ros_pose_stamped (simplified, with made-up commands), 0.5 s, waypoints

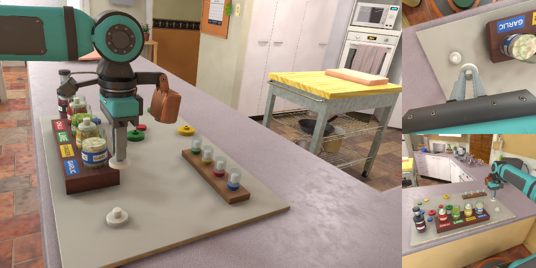R 443 -16 146, 0 -1 -100, -7 100 -1, 16. Camera 345 -563 432, 42 82 -40, 90 -42 9
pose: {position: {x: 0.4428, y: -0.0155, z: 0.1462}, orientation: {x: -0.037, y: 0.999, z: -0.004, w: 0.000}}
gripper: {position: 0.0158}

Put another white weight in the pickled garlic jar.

pose: {position: {x: 0.4097, y: 0.1067, z: 0.1912}, orientation: {x: -0.037, y: 0.999, z: 0.000, w: 0.000}}
gripper: {position: 0.0003}
